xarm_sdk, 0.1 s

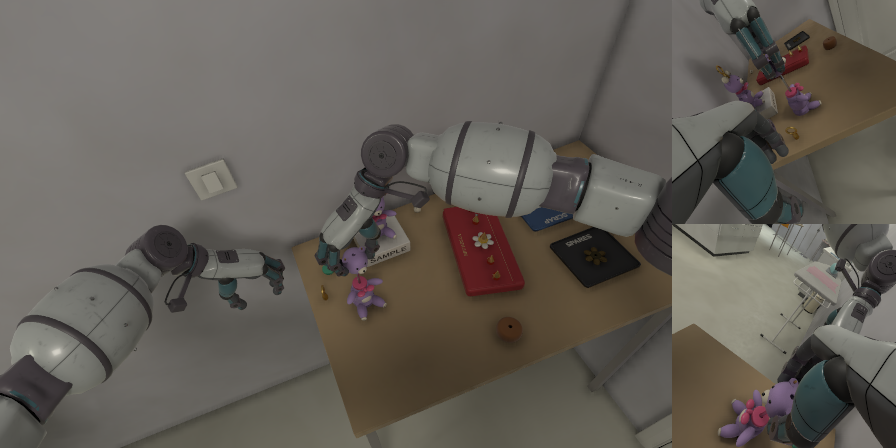R 592 374 170, 0 -1 -100, -56 83 -1, 44, tips 21 24 153, 30 87 154, 6 89 154. L 531 589 112, 0 0 -100, -57 82 0, 61, tips 21 -17 153, 30 -98 155, 6 -99 154. Base. Camera 128 224 872, 61 22 -76, 15 -98 -16
right.set_servo_cartesian([592.2, 373.5, 170.4, -179.3, -0.3, -145.6])
right.set_gripper_position(315)
right.move_thumb(21.1, 23.6, 153.1)
right.move_index(29.6, 87.5, 154.5)
right.move_middle(5.5, 88.7, 154.3)
left.set_servo_cartesian([531.1, 589.1, 112.1, 180.0, -0.2, -145.3])
left.set_gripper_position(436)
left.move_thumb(21.5, -17.1, 153.3)
left.move_index(29.7, -98.3, 154.7)
left.move_middle(5.9, -98.7, 154.1)
base.move(0.0, 0.0, 0.0)

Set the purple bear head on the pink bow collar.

right.set_servo_cartesian([590.0, 373.0, 163.5, -178.4, 0.0, -144.7])
right.set_gripper_position(209)
right.move_thumb(22.4, 41.8, 149.7)
right.move_index(29.2, 74.8, 151.6)
right.move_middle(5.9, 83.7, 152.4)
left.set_servo_cartesian([531.0, 589.0, 112.2, 180.0, -0.2, -145.3])
left.set_gripper_position(440)
left.move_thumb(21.5, -17.2, 153.3)
left.move_index(29.6, -98.3, 154.6)
base.move(0.0, -0.1, 0.0)
